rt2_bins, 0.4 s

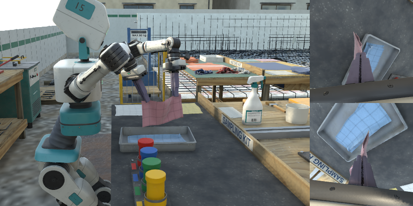R 354 -147 195, 42 5 -91, -56 80 -21, 2. L 512 -58 196, 0 -29 -96, 49 -83 26, 2. Base. Camera 180 -1650 558, 14 96 -24, 99 -14 0

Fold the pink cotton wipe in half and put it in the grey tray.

0 109 115 127 113 120 96 255 123 95 126 116 116 100 255 128 128 128
